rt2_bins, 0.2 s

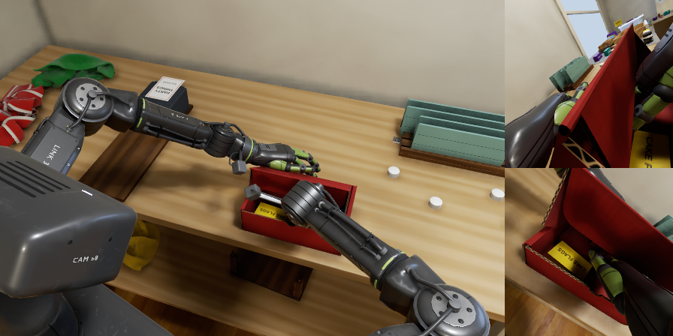R 500 -47 832, -17 2 -99, 95 26 -16, 30, tips 55 104 74, 27 144 96, 1 155 101, -18 143 100, -40 123 85. L 623 31 850, 11 -38 -92, -74 59 -33, 0, tips 54 -104 74, 21 -104 125, 4 -120 123, -14 -119 118, -34 -108 100. Base. Camera -11 -296 1618, 58 41 -71, 56 -83 -2

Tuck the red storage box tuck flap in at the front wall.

0 127 133 128 128 128 128 186 128 128 128 128 128 128 128 126 130 128 128 128 128 128 128 128 128 128 128 128 128 254 128 128 128 128 128 128 128 128 128 128 128 128 128 128 128 128 128 128
